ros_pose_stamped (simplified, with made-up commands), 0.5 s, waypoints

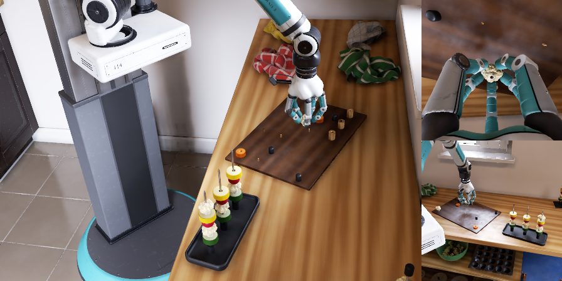R 525 357 903, 0 1 -100, 34 94 1, 29, tips 0 -23 146, 22 -7 147, 13 19 146, -13 18 146, -22 -7 146. Base. Camera 1431 -606 1797, -67 45 -59, 61 79 -8
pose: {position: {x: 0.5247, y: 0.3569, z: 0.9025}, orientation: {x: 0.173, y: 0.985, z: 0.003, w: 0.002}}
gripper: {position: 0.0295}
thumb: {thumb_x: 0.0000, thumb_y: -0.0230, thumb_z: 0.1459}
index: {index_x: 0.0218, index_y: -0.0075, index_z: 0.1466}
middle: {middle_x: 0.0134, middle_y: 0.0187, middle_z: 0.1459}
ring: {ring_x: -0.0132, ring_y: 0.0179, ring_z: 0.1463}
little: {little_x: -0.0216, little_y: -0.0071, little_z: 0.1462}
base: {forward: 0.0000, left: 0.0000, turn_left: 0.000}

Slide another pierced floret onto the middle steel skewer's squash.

pose: {position: {x: 0.5789, y: 0.1824, z: 0.9856}, orientation: {x: 0.172, y: 0.985, z: 0.000, w: 0.000}}
gripper: {position: 0.0154}
thumb: {thumb_x: 0.0000, thumb_y: -0.0164, thumb_z: 0.1428}
index: {index_x: 0.0087, index_y: -0.0027, index_z: 0.1404}
middle: {middle_x: 0.0066, middle_y: 0.0094, middle_z: 0.1411}
ring: {ring_x: -0.0061, ring_y: 0.0082, ring_z: 0.1411}
little: {little_x: -0.0111, little_y: -0.0031, little_z: 0.1403}
base: {forward: -0.0001, left: -0.0002, turn_left: 0.000}
